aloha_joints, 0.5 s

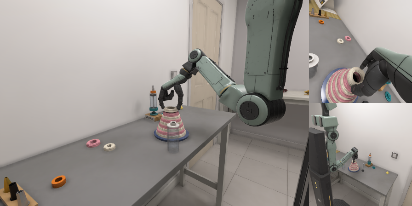R joints 22 -8 135 31 -101 -41, 431 -20 154, 2 1 -100, 85 52 2, 39, tips 21 14 149, 19 92 150, 8 52 82, -13 50 72. Torso joints 759. Camera -10 541 329, 68 -70 -22, -72 -70 -3
[0.392, -0.148, 2.364, 0.536, -1.755, -0.716, 0.34, 0.021, 0.014, 0.149, 0.019, 0.092, 0.150, 0.008, 0.052, 0.082, -0.013, 0.050, 0.072, 0.759]

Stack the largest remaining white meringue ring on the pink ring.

[0.388, -0.160, 2.344, 0.527, -1.730, -0.733, 0.32, 0.021, 0.015, 0.149, 0.019, 0.093, 0.149, 0.008, 0.052, 0.082, -0.013, 0.049, 0.073, 0.759]
